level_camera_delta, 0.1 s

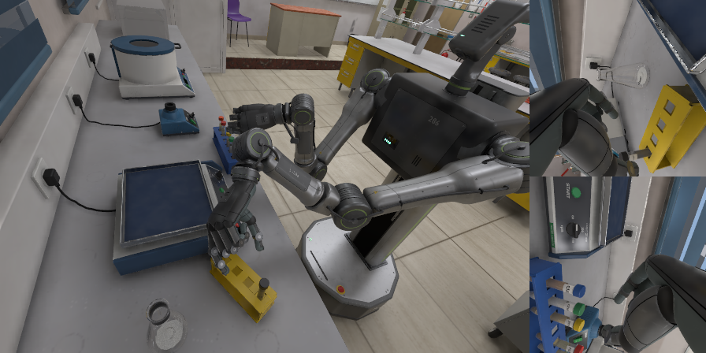R -42 437 742, -56 50 66, -76 0 -64, 22, tips 18 27 148, 18 83 150, 7 52 89, -12 48 79, -25 46 71. L 16 483 274, 45 72 -53, 76 0 65, 50, tips 18 -9 148, 18 -102 149, 7 -52 89, -12 -48 79, -25 -46 71. Camera 623, 9 66 75, 99 -14 0

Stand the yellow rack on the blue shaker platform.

R500500500500500500499t500500500i500500500m500500500r500500500l500500500 L513538487500489500501t499500500i500499500m500500500r500500500l500500500
